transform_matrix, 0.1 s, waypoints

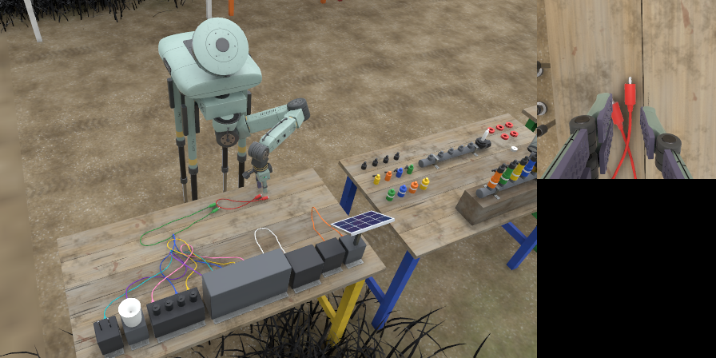R 532 64 911, -5 18 -98, 100 -4 -6, 26. Base. Camera 1795 -621 2399, -62 35 -71, 42 90 7
matrix: 0.053 0.997 -0.052 0.532 0.982 -0.043 0.183 0.064 0.180 -0.061 -0.982 0.911; gripper: 0.026
base: 0.000 0.000 0.000

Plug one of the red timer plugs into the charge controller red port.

matrix: 0.054 0.997 -0.052 0.533 0.982 -0.043 0.182 0.079 0.180 -0.061 -0.982 0.893
base: 0.000 0.000 -0.001
